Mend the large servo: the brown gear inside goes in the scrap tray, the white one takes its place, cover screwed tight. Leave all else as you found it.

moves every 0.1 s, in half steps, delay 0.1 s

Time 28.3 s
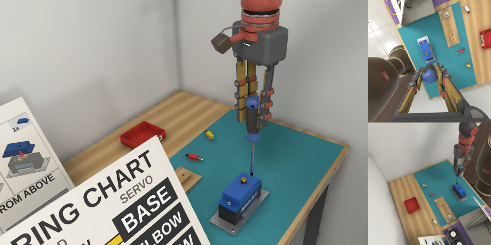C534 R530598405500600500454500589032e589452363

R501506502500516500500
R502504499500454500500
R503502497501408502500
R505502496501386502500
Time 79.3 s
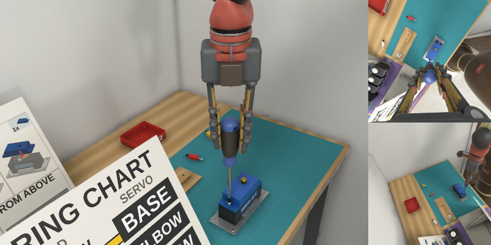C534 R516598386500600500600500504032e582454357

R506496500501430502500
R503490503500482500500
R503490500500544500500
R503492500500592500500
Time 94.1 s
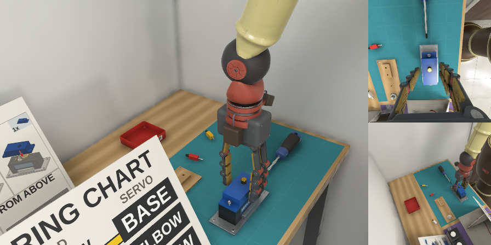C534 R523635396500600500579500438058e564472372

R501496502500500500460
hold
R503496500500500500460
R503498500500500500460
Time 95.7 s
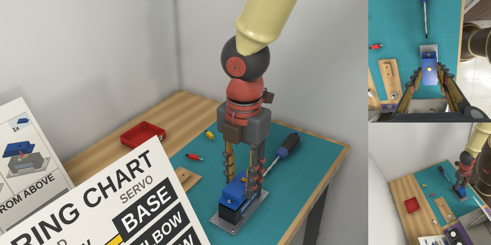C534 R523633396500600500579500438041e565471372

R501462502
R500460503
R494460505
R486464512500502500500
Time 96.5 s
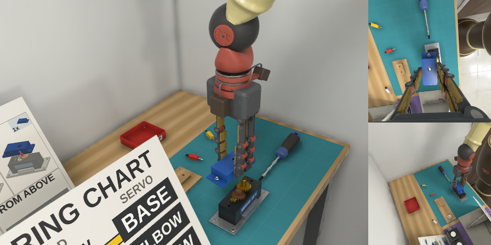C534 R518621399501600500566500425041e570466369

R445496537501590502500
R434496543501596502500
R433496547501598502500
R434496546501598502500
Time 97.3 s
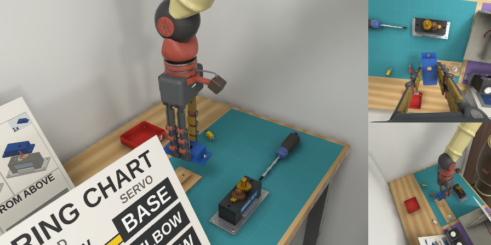C534 R494622415500600500446501416041e557476377

R482542516
R492554509
R500550503501500502500
R501538502
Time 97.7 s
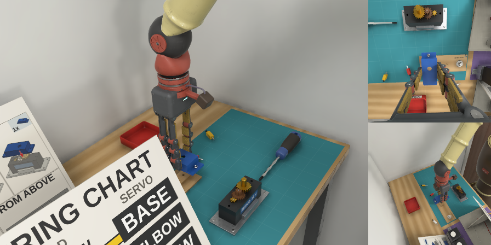C534 R491632418500600500439500421041e552484381

R504520499
R504504499500500500500
hold
hold
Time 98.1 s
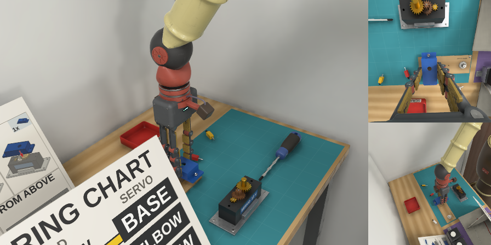C534 R491636417500600500439500421041e550487382

hold
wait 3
R503510500
R503524500
R503530500
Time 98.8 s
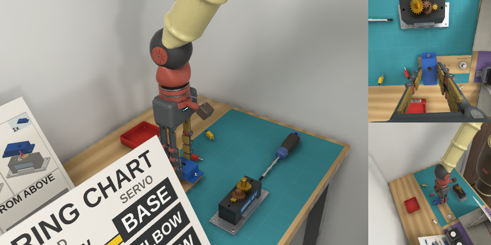C534 R491637418500600500439500421041e549488382

R501522502500500500515
R503510500500500500513
hold
Re492502507
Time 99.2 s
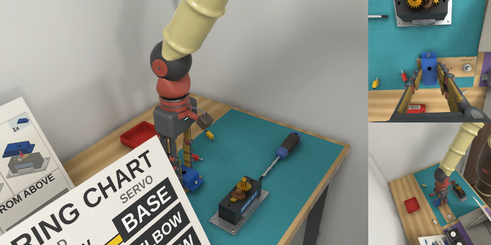C534 R491643418501600500439500421041e547492384

hold
R501496502
hold
hold
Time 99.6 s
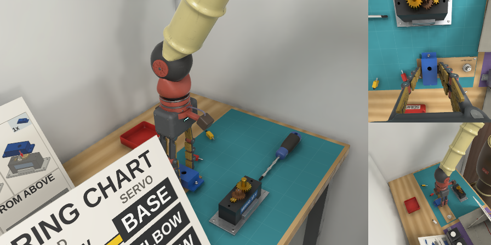C534 R491643418500600500439500421054e547491384

R503476500
R504452499
R512428495
R524424488500498500470
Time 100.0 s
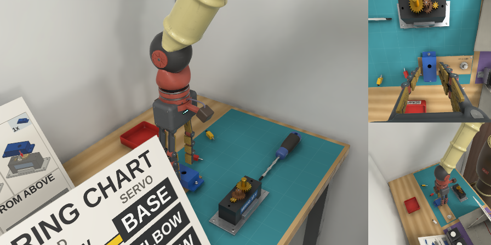C534 R491637417500600500439500421054e549488383

R525442486500484500500
R526472488500466500500
R532492485499446498500
R543496479499428498500
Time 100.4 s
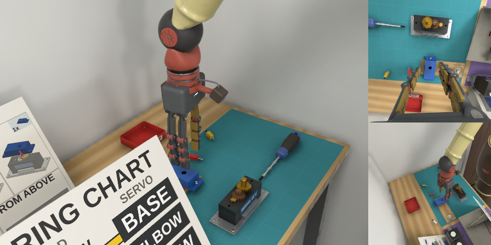C534 R496627414500600501454501411053e556478379

R558496469498416501500
R570496461498410501500
R574496460500408500500
R572496461500408500500
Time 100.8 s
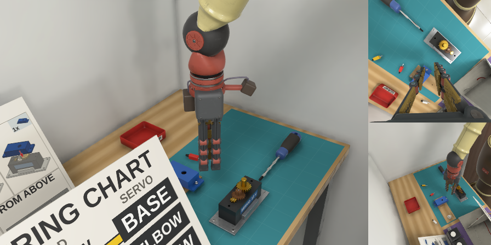C534 R509627407499600500516500401024e561473376

R565498465499416498500
R556498470499428498500
R546498476499442498500
R535496483500456500500
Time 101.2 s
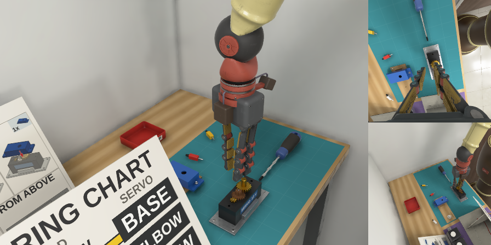C534 R522627400500600500568500427024e568468372

R521496490500476500500
hold
hold
hold
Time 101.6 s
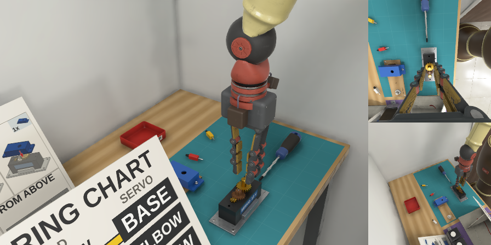C534 R525627398500600500579500439024e570467371

R503496500500500500500
R503496500
hold
hold
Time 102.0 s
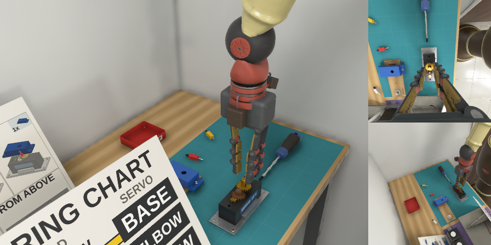C534 R525627398500600500579500439024e570467371

R500512500
R499526498
R502530499
R503522500
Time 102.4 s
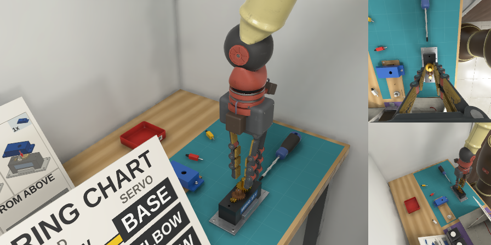C534 R525631398500600500579500438024e568469372

R503510500
hold
hold
R503496500500500500476
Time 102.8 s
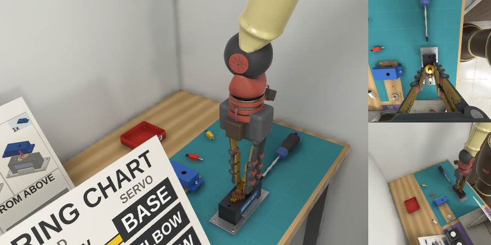C534 R525633398500600500579500438024e566471373

hold
hold
hold
hold
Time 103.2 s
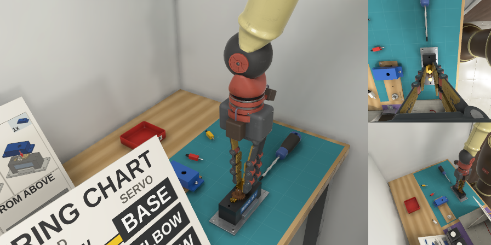C534 R525633398500600500579500438016e566471373

hold
hold
hold
hold
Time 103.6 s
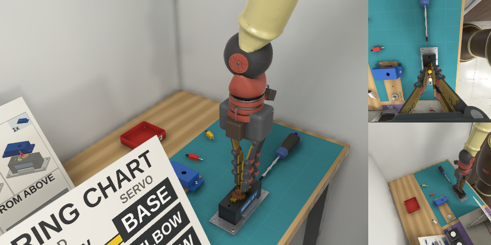C534 R525633398500600500579500438010e566471373

hold
R503492500
R503484500
R503478500
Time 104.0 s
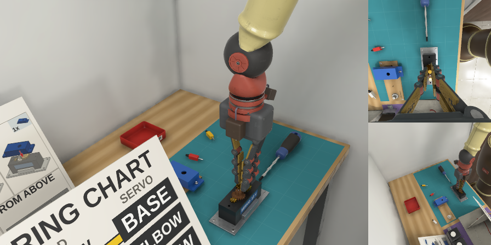C534 R525633398500600500579500438009e566471373

R503474500
R501472502
R498472501
R486476502
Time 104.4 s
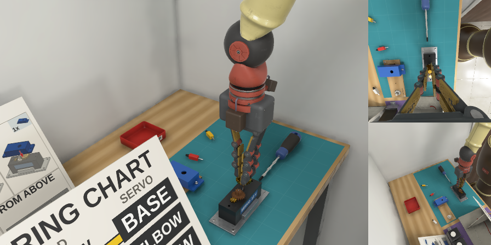C534 R524628398500600500579500438009e569468371

R466482506
R435490511
R411496513
R395496516
